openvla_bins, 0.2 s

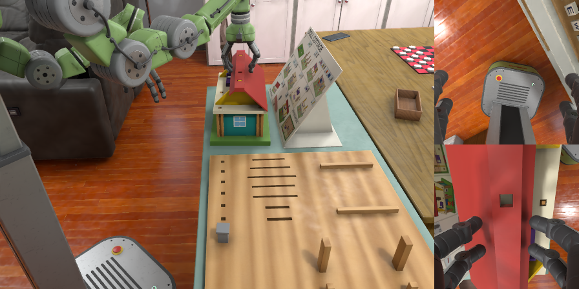R 79 -262 1195, 4 82 58, -100 -1 8, 52, tips 19 -34 147, 18 34 147, -18 34 146, -18 -34 147. L -256 -185 1253, 4 82 57, 82 30 -49, 126, tips 18 74 147, 18 -74 147, -18 -74 147, -18 74 147. Base. Camera 679, -4 -82 -57

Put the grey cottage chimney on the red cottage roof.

128 127 127 128 128 128 105 128 128 128 128 128 128 128 128 128 128 128 128 128 128 128 128 128 128 255 128 128 128 128 128 128 128 128 128 128 128 128 128 128 128
